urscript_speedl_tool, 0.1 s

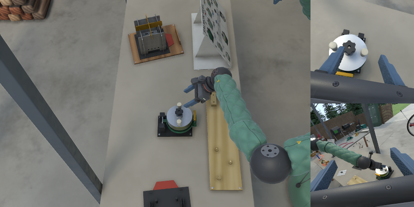R 335 923 1091, -74 7 -67, -66 12 75, 110. L 11 1280 862, -70 71 4, 5 0 100, 71. Camera 1484, -9 83 55, 99 10 0

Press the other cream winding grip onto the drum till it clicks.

speedl(in_tool([0.001, -0.003, 0.003, 0.00, 0.00, 0.00]), a=5) # right
rq_move(0) # right
speedl(in_tool([-0.010, -0.018, -0.057, 0.05, -0.03, 0.07]), a=5) # left
rq_move(1) # left
